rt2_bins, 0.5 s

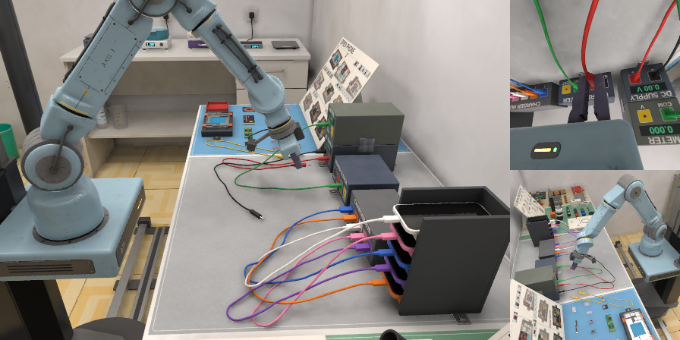R 607 115 69, 42 0 -91, 0 100 0, 9. Base. Camera 461 -761 532, 4 87 -48, 100 -4 0

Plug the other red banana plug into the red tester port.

0 159 111 135 128 128 128 253 128 128 128
